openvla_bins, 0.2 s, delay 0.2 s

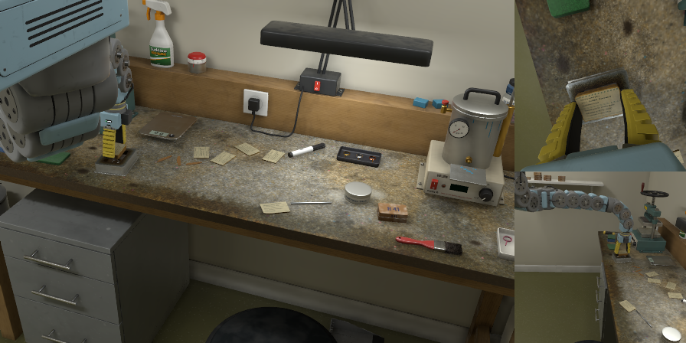R -414 -64 1600, -12 85 52, 16 -50 85, 64. Base. Camera 824, 4 -86 -51

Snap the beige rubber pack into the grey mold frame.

128 132 131 129 127 130 133 128 128 128
